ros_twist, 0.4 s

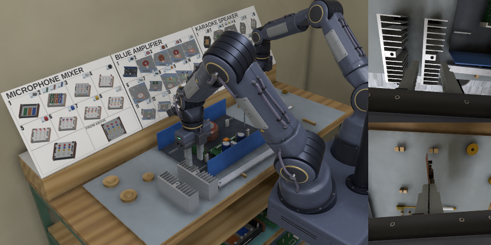R 594 -320 955, 0 0 -100, 12 -99 0, 0. L 392 266 975, -1 0 -100, -1 -100 0, 36. Base. Camera -377 949 1730, 65 -55 -51, -67 -74 -6

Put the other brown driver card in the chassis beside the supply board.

right_twist: {linear: {x: -0.037, y: 0.118, z: 0.103}, angular: {x: 0.00, y: 0.00, z: 1.55}}
right_gripper: {position: 0.000}
left_twist: {linear: {x: 0.000, y: 0.000, z: 0.000}, angular: {x: 0.00, y: 0.00, z: 0.00}}
left_gripper: {position: 0.036}
cmd_vel: {linear: {x: 0.000, y: 0.000}, angular: {z: 0.000}}
